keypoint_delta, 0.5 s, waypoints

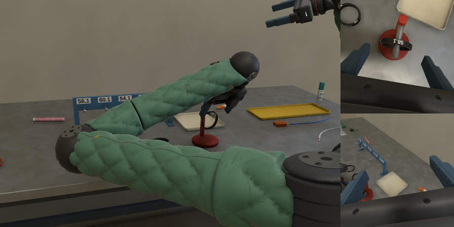R 336 57 1113, -83 30 48, 37 -37 86, 110. L 158 363 1028, -27 83 49, 88 0 48, 93. Camera 494, 1 34 94, 100 -2 0

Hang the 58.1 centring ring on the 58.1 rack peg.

R500500500500500500500500500 L485539524495500495508501502
